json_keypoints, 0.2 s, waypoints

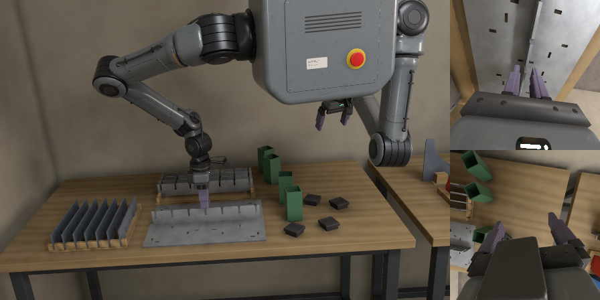R 407 -209 252, 43 4 -90, 15 -99 2, 94. L 274 297 77, 0 0 -100, -98 19 0, 24. Base. Camera -1050 414 742, 93 -14 -34, -18 -98 -8
{"right": {"points": [355.4, -214.5, 359.9, 399.1, -153.1, 250.5, 415.7, -265.8, 253.2]}, "left": {"points": [273.3, 297.3, 196.7, 252.1, 301.2, 76.6, 295.2, 292.7, 76.7]}, "base": [0.0, 0.0, 0.000]}

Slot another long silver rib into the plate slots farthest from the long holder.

{"right": {"points": [355.5, -214.5, 359.9, 399.2, -153.1, 250.5, 415.8, -265.9, 253.3]}, "left": {"points": [297.7, 294.7, 219.5, 276.4, 298.7, 99.4, 319.4, 290.3, 99.5]}, "base": [0.0, -0.1, 0.000]}
